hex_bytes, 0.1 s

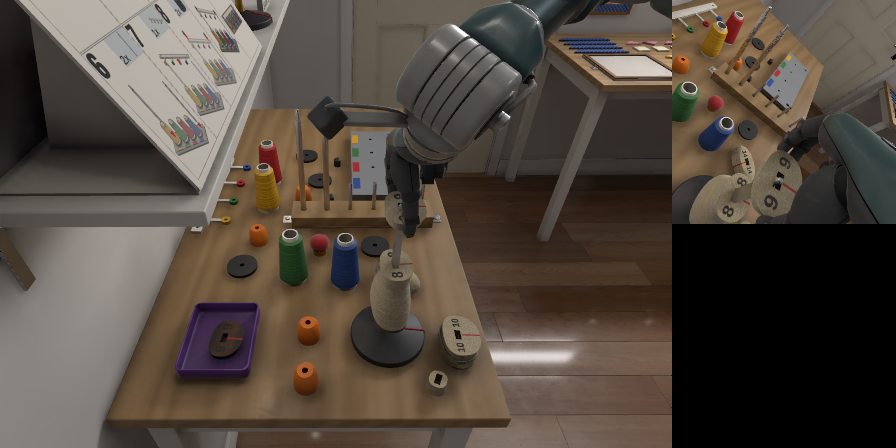R 83 323 428, 5 100 2, -4 -2 100, 63, tips 15 8 125, 23 86 125, 6 86 125, -10 42 59, -22 40 53. Base. Camera 591, 0 63 77, 100 1 0

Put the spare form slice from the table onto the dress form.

8008008008008008007FE800800800800800800800800800800800800800800800800800800
